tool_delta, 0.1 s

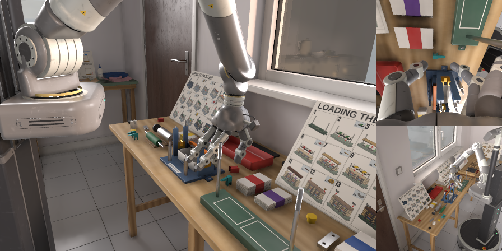R 129 367 761, -3 100 -2, -87 -4 -49, 54, tips 0 -40 176, 30 125 157, 0 38 178, -30 122 160. Base. Camera 463, 0 32 95, 100 -2 0

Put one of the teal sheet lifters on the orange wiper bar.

R501501516500500500499t500500500i500500500m500500500r500504496 B500500500
